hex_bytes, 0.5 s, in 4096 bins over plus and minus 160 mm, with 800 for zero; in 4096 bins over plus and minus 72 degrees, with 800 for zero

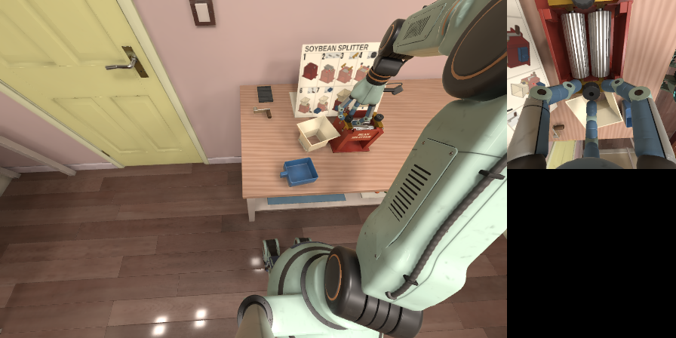R 361 473 461, 0 100 -1, -51 -1 -86, 35, tips 0 -26 147, 22 13 147, -22 13 147. Base. Camera 620, 0 89 46, 100 0 0

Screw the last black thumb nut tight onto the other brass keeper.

8008008007FE7FE928EE28008758017A77CA80285F7C2808800800800
